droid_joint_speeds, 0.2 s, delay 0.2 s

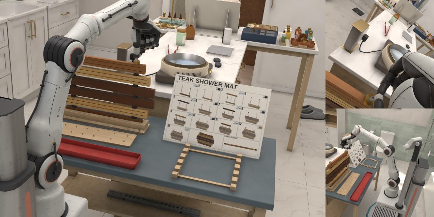R joints 13 14 65 -12 77 -36, 702 -98 343, 0 0 -100, 100 0 0, 2, tips 25 50 154, 26 81 156, 9 64 89, -14 61 80, -32 60 72. Torso joints 284. Base. Camera -881 -625 856, 88 23 -41, 28 -96 7

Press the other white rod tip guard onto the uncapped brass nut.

[-0.02, -0.01, 0.05, 0.03, -0.03, -0.02, 1.00, 0.000, 0.000, 0.000, 0.000, 0.000, 0.000, 0.000, 0.000, 0.000, 0.000, 0.000, 0.000, 0.000, 0.000, 0.000, 0.000, 0.000, 0.000, 0.00]
